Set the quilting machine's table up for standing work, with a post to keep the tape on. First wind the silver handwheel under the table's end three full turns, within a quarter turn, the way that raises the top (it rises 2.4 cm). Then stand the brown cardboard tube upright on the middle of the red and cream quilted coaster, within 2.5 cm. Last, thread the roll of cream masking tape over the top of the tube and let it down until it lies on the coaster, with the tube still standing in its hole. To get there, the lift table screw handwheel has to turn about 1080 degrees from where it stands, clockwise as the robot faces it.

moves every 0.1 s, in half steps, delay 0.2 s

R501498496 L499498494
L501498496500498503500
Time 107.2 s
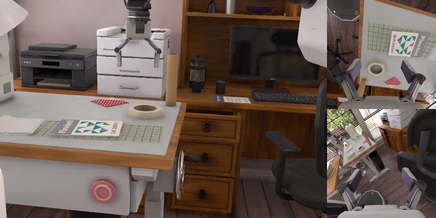C516 R696526563417536542554535577096e765463478 L483545523500600500400500494096e459475450

L501500498502496507496
L504500501505492516500
L509500502507486523497
L512500507509482532500
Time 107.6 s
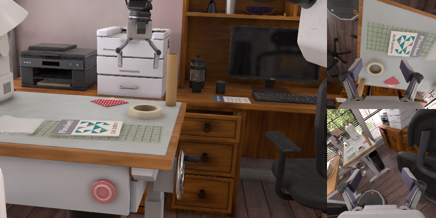C516 R696526563417536542554535577096e765463479 L483545524495600501400495491092e460468452

L516502509509480537497
L519504515510480540500
L521506516510480540497
L522506517511480539500
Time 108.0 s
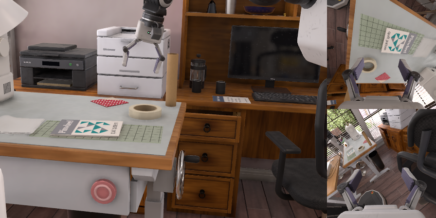C516 R696526563417536542554534577096e765463479 L485546526470595504407472478086e471443471

L522508517512480540496
L524510518514482541500
L525514519516482542496
L530518520520482546500
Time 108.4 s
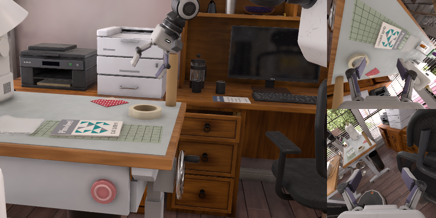C516 R696526563417536542554535577096e765463478 L490548530444583505422450464078e497432503

L533520520525482549495
L540528520531484554500
L547534518538486559495
L556546515544488561500
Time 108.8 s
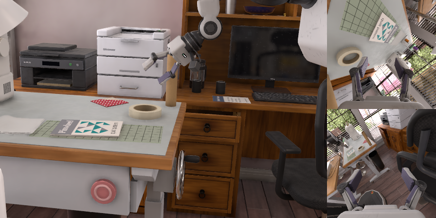C516 R696526563417536542554535577096e765463478 L497552534419559508447434446069e534442529

L563556510548488562497
L569574502549490558500
L573592493548492552500
L572606485540496540500
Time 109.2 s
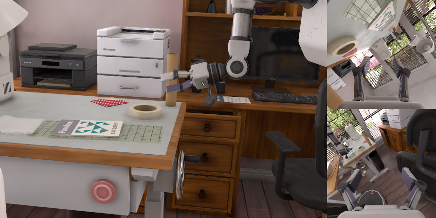C516 R697526563417536542554535577096e765463478 L511565537402512512483442421060e565476539

L567614478532498527500
L561620473525498514500
L555620471519500505500
L554620469518500496500
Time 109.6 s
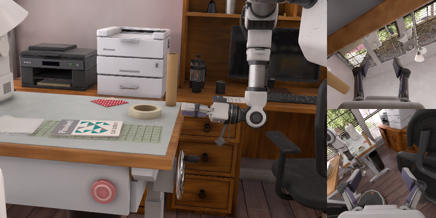C516 R696526563417536542554535577096e765463478 L523585533401493510494457410060e573511533

L554618466517502491500
L550606468515504487500
L543590470513504487500
L531566479510504490500
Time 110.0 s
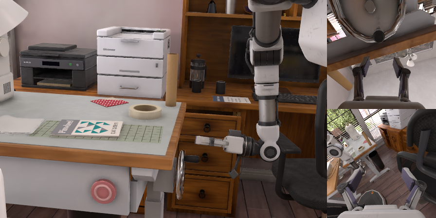C516 R696526563417536542554535577096e765463478 L535608527401495509493468406060e577533522

L518544486506504492500
L508522493504502495500
hold
L498502499
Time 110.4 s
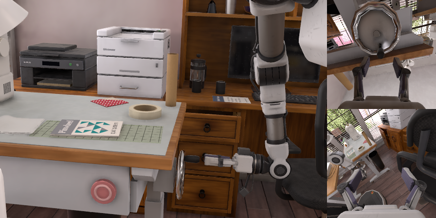C516 R696526563417536542554535577096e765463478 L540618523401499511490473404060e579542515

hold
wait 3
L496498499
L494498498
hold
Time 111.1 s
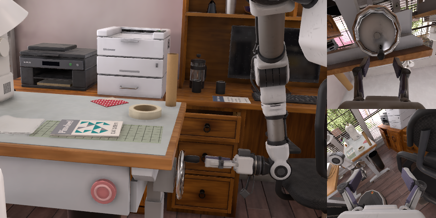C516 R696526563417536542554535577096e765463478 L540618523401499511490473404060e579542515

hold
hold
L488498499501502498495
L474498501500502500483
L452498504498500499500
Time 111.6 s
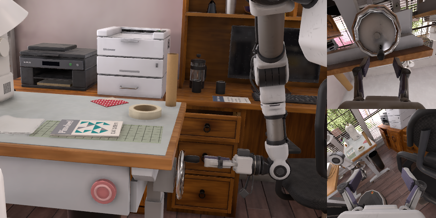C516 R696526563417536542554535577096e765463478 L540618523401499511490473404060e578541515

L439498504498500499496
L444498505
L459498501500500500462
L479498501
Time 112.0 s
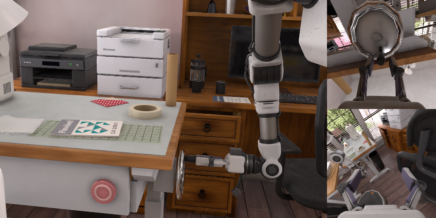C516 R696526563417536542554535577096e765463478 L530618525401500512489473404038e572540518

hold
hold
L496498499497500500500
L496500512492500501500
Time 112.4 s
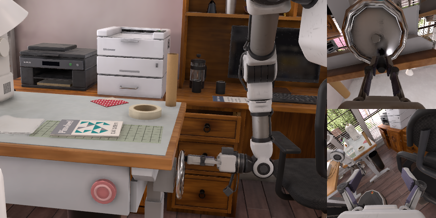C516 R697526563417536542554535577096e765463478 L528618525401500512489473404022e571540518

L498502526480500503500
L499514547447500507500
L503528562413500509500
L501546564388504508500
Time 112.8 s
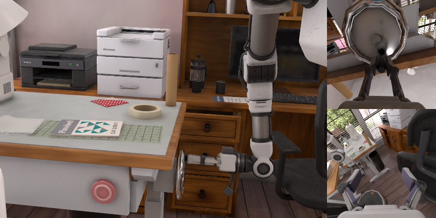C516 R696525562417536542554534577096e765462479 L528618526401500512489463408022e570541517

L501560548378508508500
L499570532376514504500
L497574513377518499500
L498576496375520495500
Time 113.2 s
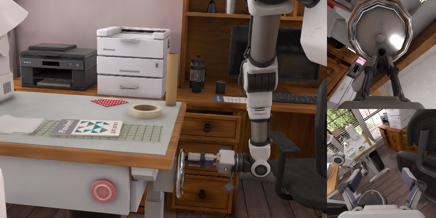C516 R697526563417536542554535577096e765462479 L529625537401501512494409459022e569552507

L497576480372522493500
L495570464371520497500
R499496494 L493558450371516504500
L492542438373512514500
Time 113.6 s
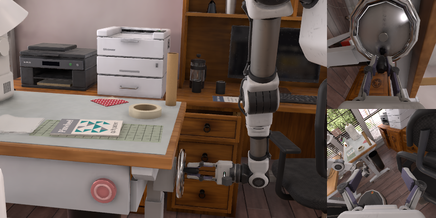C516 R696526563417536542554535577096e765463479 L529637537403510522500408540023e568559499

L492528431375508522500
L491510426376506531500
L491494423376508536500
L489476429378510538500
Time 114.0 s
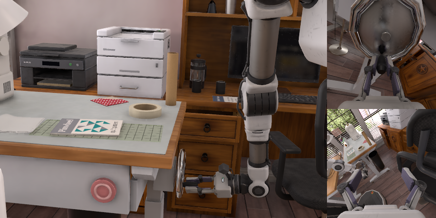C516 R697526563417536542554535577096e765463479 L528644527403516518513470595022e568561496

L490462434376508536500
L492450448376506531500
L492442461375504525500
L495436476374502520500
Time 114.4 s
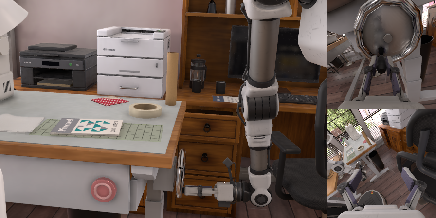C516 R696526563417536542554535577096e765463478 L526639515401503512512553584022e568560498

L496430489373500518500
R498496493 L498430506374500517500
L500432520377498516500
L502442537377498516500
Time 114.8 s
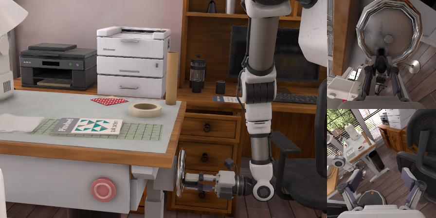C516 R696526564417536542554535577096e765463479 L526628512401501512502599513022e569548512

L502450550377500516500
L504464561375500515500
L505478566381500514500
L504492561400500512500
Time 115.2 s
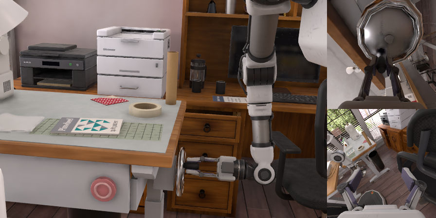C516 R696526563417536542554535577096e765463478 L526618519401500512492575434022e571539519

L502502550431500508526
L500504530484500501500
L498502516534500496500
L498500499579500490500
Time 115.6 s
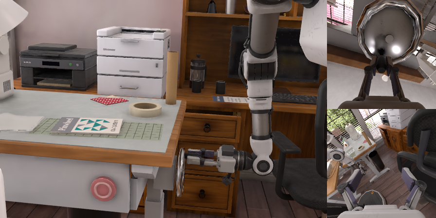C516 R697525563417536542554535577096e765462479 L527616528401499512489522403033e571539519

L499498492608500487500
L500496490622500485500
L499498494625500485500
R499496494 L498498499624500486500
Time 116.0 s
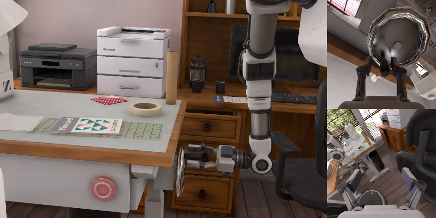C516 R696526563417536542554535577096e765463479 L527616529401500512492569429048e571538520

L498500499622500485500
L498500499622500485500
L498500499622500485500
L498498499624500486500
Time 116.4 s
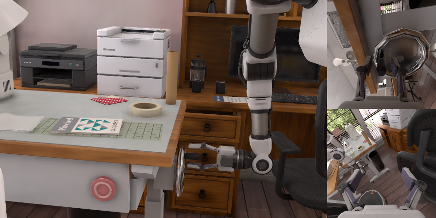C516 R696526563417536542554535577096e765463479 L527616528401500512500600503048e571538520

L498498496624500486500
L498500496622500485500
L498500499625500485500
L498500499622500485500
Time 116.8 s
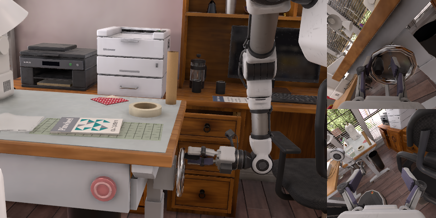C516 R696526563417536542554535577096e765463478 L527616528401500512509564576048e571538520

L498498499622500485500
L497498498622500485500
L498498499625500485500
L500500497624498486500
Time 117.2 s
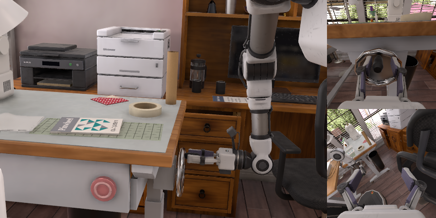C516 R696526563417536542554535577096e765463478 L527616528401500512512487598048e571538520

L500500497622498485500
L498500499622500485500
L498498499624500486500
L498498499624500486500
